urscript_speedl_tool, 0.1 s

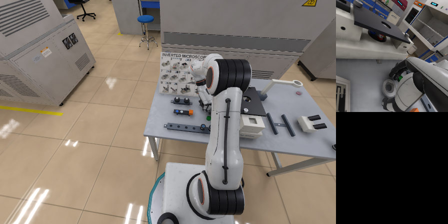R 275 690 549, 1 100 -1, 61 -2 -80, 75, tips 21 19 176, 34 115 178, 9 115 178, -14 57 94, -31 56 84. Base. Camera 1435, 0 80 60, 100 0 0

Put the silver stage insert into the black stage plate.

speedl(in_tool([-0.006, -0.002, 0.001, 0.00, 0.00, 0.00]), a=5)
rq_move(118)
set_thumb([0.000, 0.026, 0.000])
set_index([0.000, -0.011, 0.000])
set_middle([0.000, -0.015, 0.001])
set_ring([0.000, 0.000, 0.000])
set_little([0.000, 0.000, 0.000])
set_base([0.000, 0.000, 0.00])
